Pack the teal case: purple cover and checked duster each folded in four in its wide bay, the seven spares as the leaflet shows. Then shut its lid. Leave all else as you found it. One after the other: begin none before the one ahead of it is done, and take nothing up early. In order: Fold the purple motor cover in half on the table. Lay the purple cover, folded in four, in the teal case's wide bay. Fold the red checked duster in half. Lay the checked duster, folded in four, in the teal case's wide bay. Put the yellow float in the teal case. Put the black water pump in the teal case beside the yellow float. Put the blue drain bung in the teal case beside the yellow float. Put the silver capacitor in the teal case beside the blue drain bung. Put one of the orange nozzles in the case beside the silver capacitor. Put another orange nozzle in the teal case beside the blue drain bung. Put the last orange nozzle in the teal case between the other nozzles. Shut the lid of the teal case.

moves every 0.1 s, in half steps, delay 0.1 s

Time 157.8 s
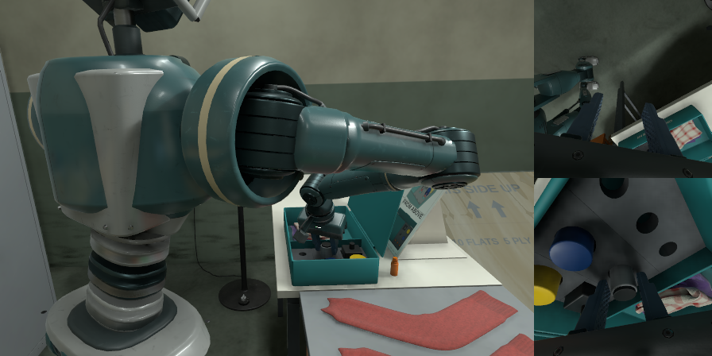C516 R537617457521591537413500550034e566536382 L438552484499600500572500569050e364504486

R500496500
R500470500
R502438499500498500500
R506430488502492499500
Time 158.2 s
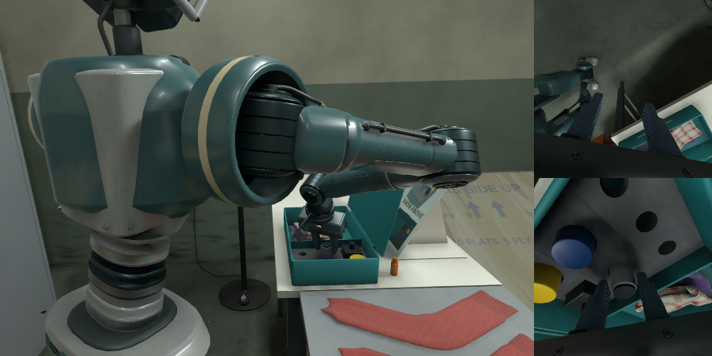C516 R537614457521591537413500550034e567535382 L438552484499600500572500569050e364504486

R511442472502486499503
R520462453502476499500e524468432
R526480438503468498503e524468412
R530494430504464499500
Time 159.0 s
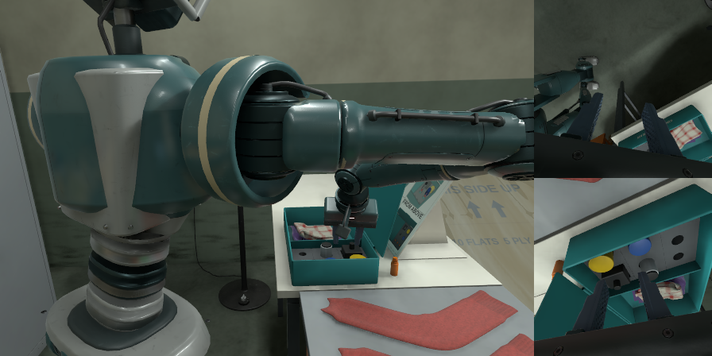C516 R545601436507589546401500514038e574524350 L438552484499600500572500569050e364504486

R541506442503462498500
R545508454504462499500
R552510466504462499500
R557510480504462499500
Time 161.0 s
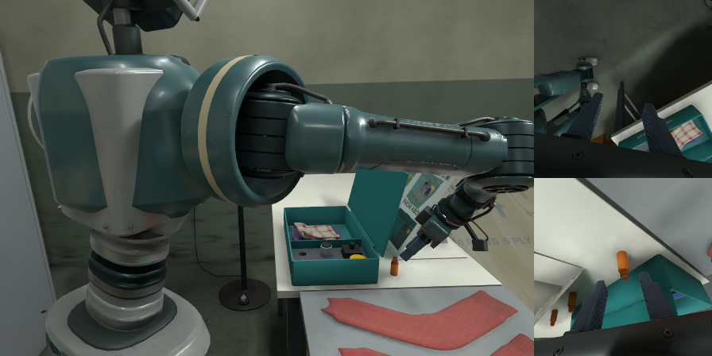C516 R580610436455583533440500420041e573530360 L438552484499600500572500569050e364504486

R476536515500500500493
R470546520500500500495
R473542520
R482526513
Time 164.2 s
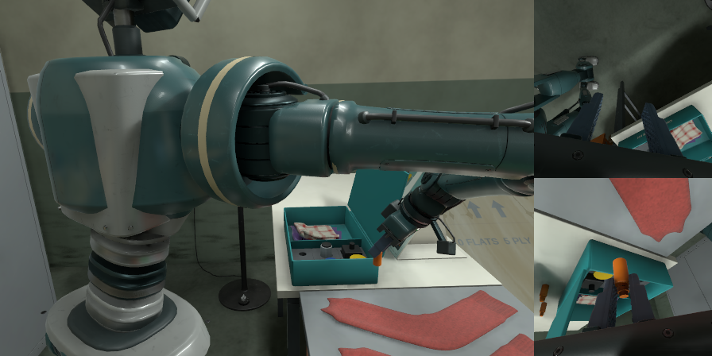C516 R552598419463583542425500434016e569522328 L438552484499600500572500569050e364504486

R426484575501512502500e521488579
R433490587501512502500e520484600
R437496589498512501500
R441506589498510501500
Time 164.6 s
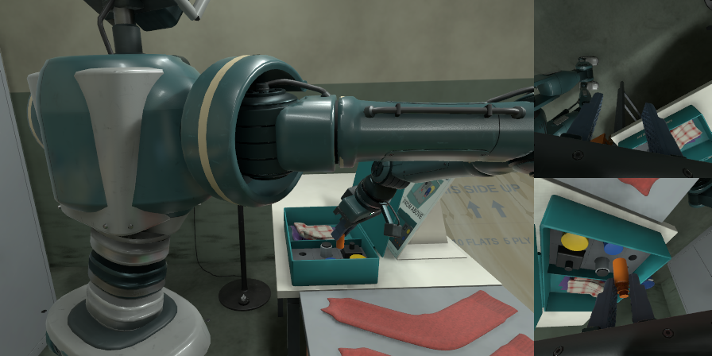C516 R536594434467583545420500441016e573519343 L438552484499600500572500569050e364504486

R444512589501510502500
R448524584500510503500
R455532576498510501500e483514595
R475542546500508500500e483522565
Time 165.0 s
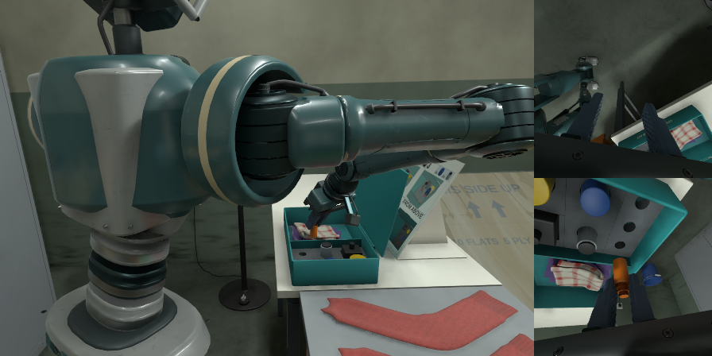C516 R524597453470583547415500447016e572521367 L438552484499600500572500569050e364504486

R492550516e492528526
R503554500e496532508
R502550499e494530509
R500532500
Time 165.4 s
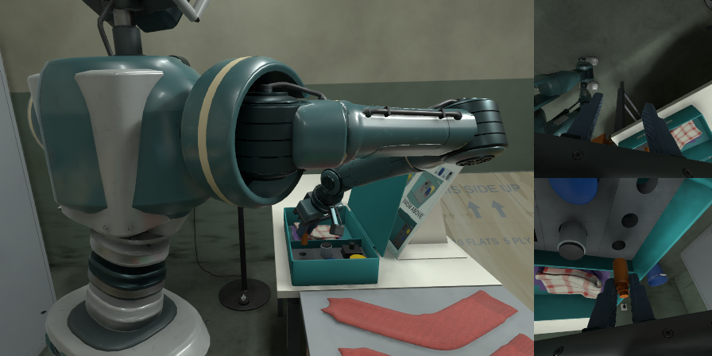C516 R521607460472583548414500449016e570526376 L438552484499600500572500569050e364504486

hold
R502502499
hold
hold
hold
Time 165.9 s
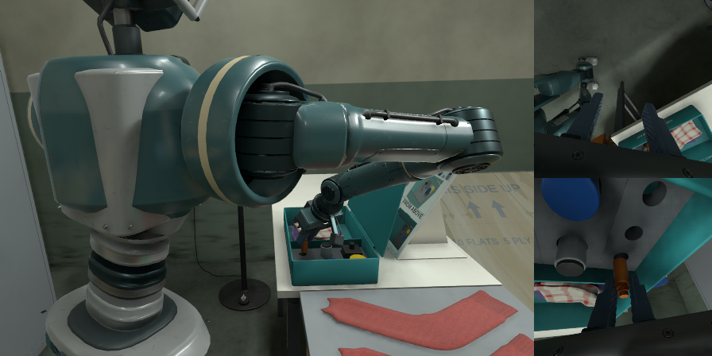C516 R521611459472583548414500449016e569528377 L438552484499600500572500569050e364504486

R498500501
R497502502
R495502504500502500500
R495502504
R497504502500502500500
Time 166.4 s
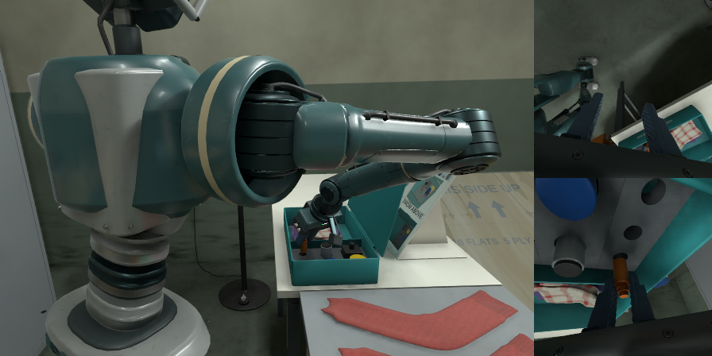C516 R520612460472583548413500450016e569529378 L438552484499600500572500569050e364504486

R498508501
R498510501
R498510501
R500510500
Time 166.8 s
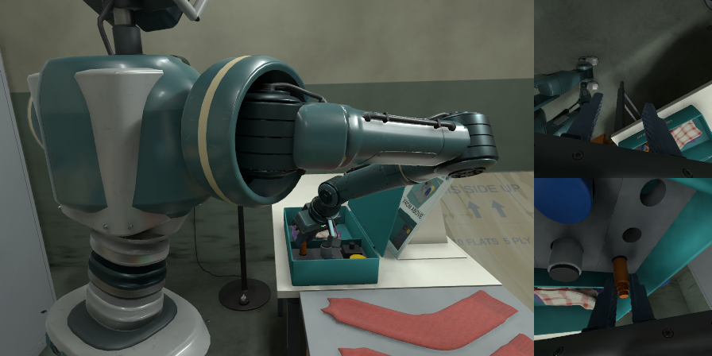C516 R520613460473583549413500451016e569530378 L438552484499600500572500569050e364504486

R501510502
R501510502
R500510500
R500510500
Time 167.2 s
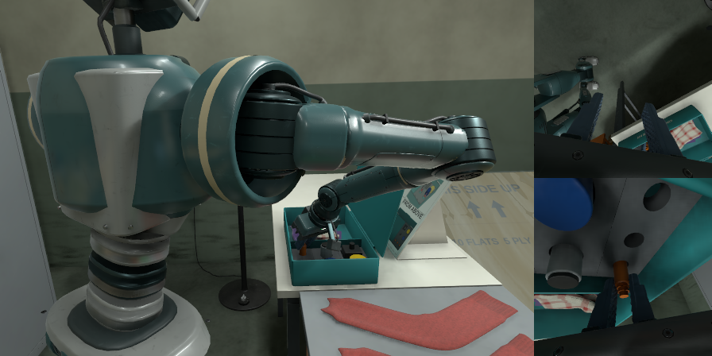C516 R520615460473583549413500451016e568532379 L438552484499600500572500569050e364504486

R500510500
R500510500
R500510500
R500510500
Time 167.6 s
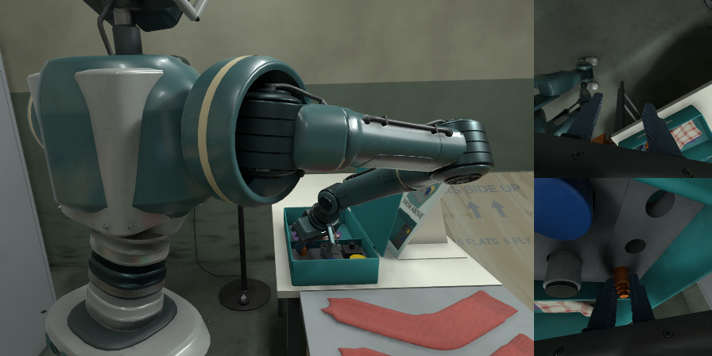C516 R520618460473583549413500451016e568533379 L438552484499600500572500569050e364504486

R500510500
R500510500
R500512500
R500500500
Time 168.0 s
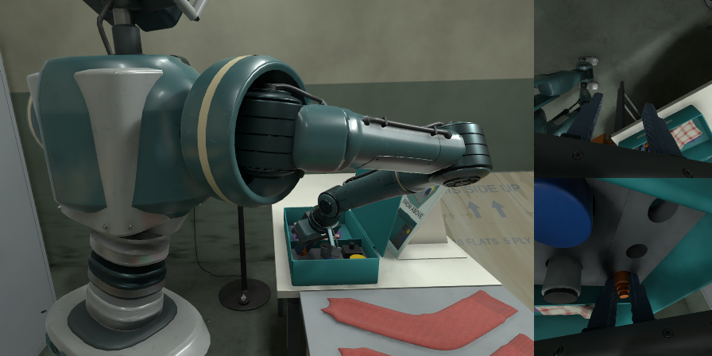C516 R520619460473583549413501451016e568534379 L438552484499600501572500569050e364504486

hold
hold
hold
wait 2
R500500500501500502510
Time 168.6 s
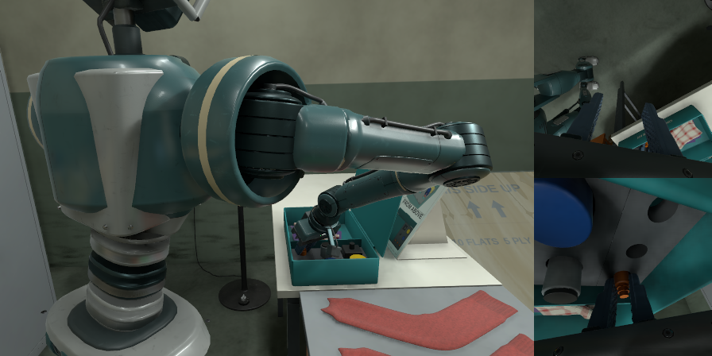C516 R520619460473583549413500451016e568534379 L438552484499600500572500569050e364504486

R500500500501500502506
R500500500500500500500
hold
R500490500
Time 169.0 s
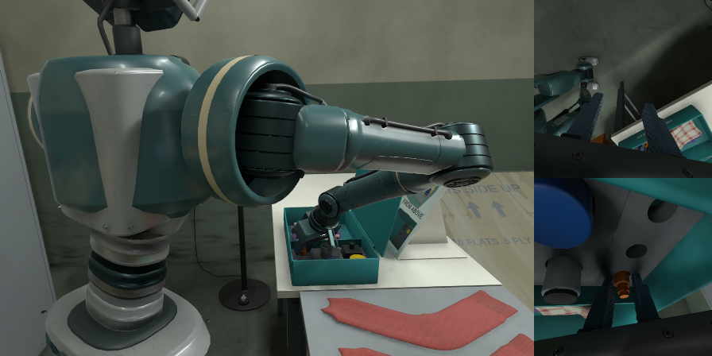C516 R520619460472583549413500451022e568534379 L438552484499600500572500569050e364504486

R502458499
R504432492499500498505
R512426476494500495500
R521434454487500492514
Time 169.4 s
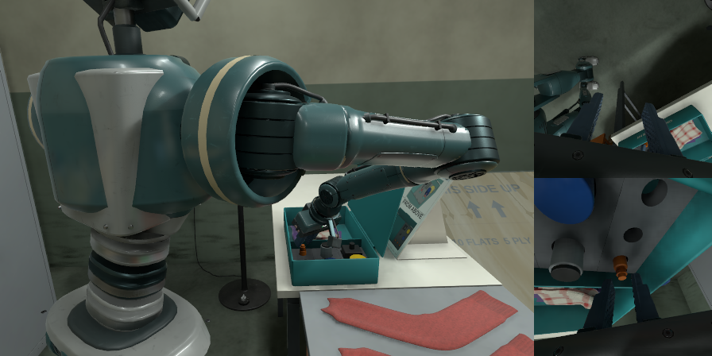C516 R520611460473583549413500451024e569530377 L438552484499600500572500569050e364504486

R535446429480500490500e516442451
R543456411476500488512e512444439
R547458403475498486500e508450434
R546458401474498485503
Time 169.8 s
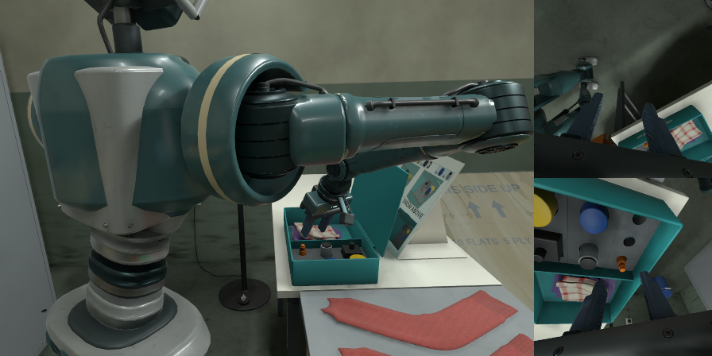C516 R527598446479590538413500451046e573518367 L438552484499600500572500569050e364504486

R547456403475500484500
R547458403474500485500
R548456404472500483500
R547454403472500483500
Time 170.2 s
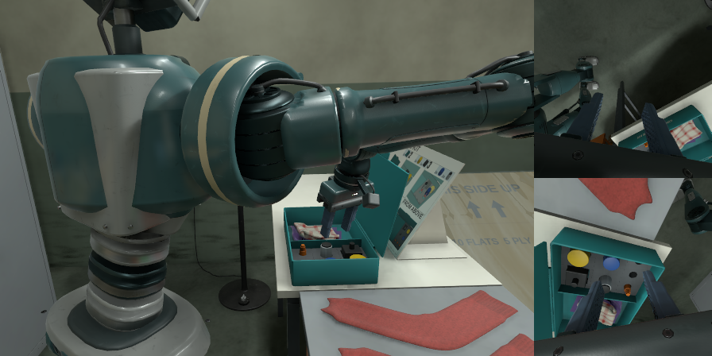C516 R536588425488597521413500451049e573511350 L438552484499600500572500569050e364504486

R549454401474500485500e486486428
R543460413478500487500
R525478449484500492500
R510494483
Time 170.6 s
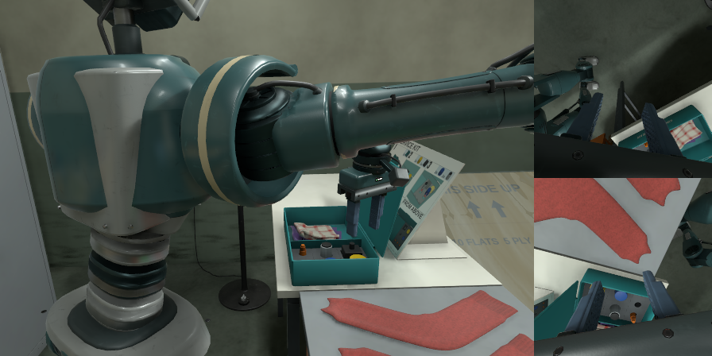C516 R545579406498600504413500451049e570508335 L438552484499600500572500569050e364504486

R503500500
hold
hold
B501502497
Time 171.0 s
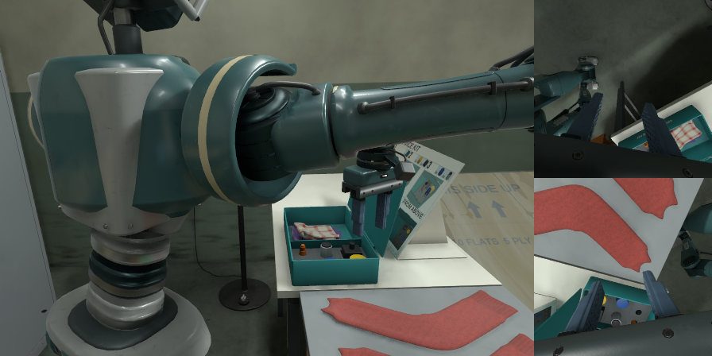C516 R546578403499600500413499451049e570508334 L438552484499600500572500569050e364504486

B502505492
B503508487
B504512483
B506515479
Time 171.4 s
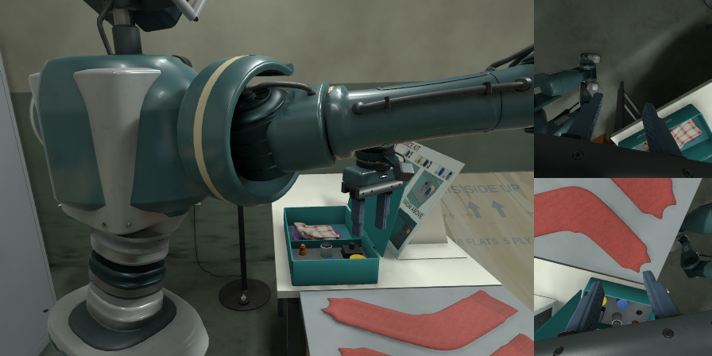C516 R546578403499600500412499452049e568508333 L439552486499600500574500568050e365504489

B507518474
B509520469
B510523465
B511525462
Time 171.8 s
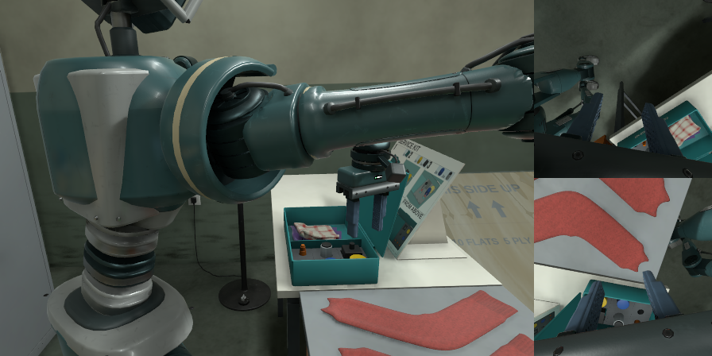C516 R543578402499600500409499459049e561508331 L443552492499600501578500562050e370504502

B511528458
B512530455
B513532452
B515533449
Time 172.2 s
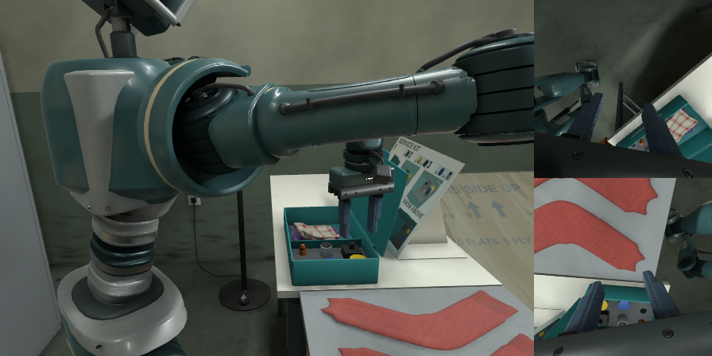C516 R539578400499600500404499471049e548508328 L451552502499600501585500552050e379504521

B516535446
B516536445
B516537443
B517538442
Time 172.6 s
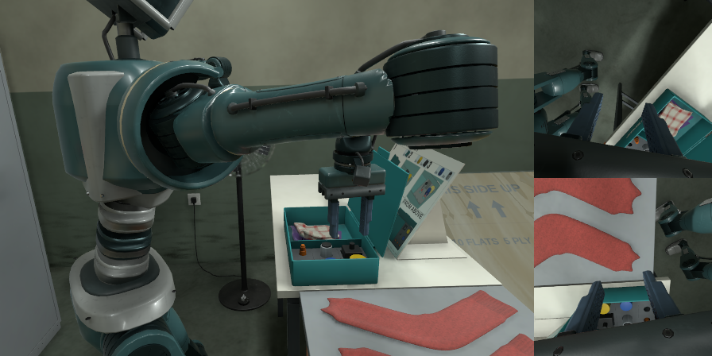C516 R534578399499600500401499486049e531508326 L463552514499600501593500538050e395504543

B517539441
B517539440
B517539440
B518540440
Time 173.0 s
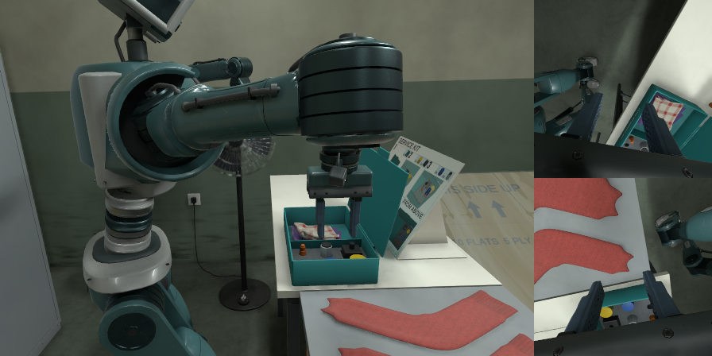C516 R528578399499600500400499504049e512508327 L478552524499600501598500521050e416504565

B517539441
B517538442
B516537444
B516536446
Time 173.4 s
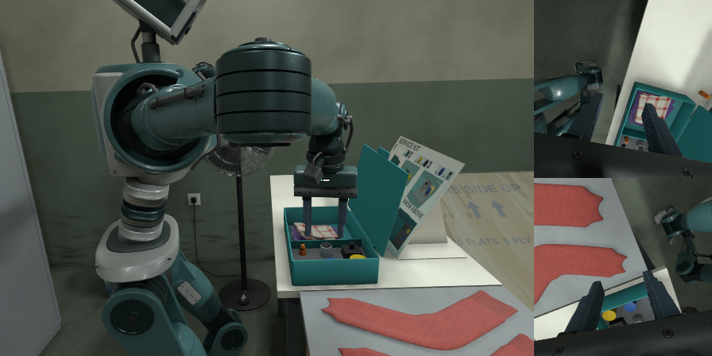C516 R522578400500600501402499521049e494508332 L495552532500600501600500504050e441504583

B515534447
B514533450
B513531452
B512529456
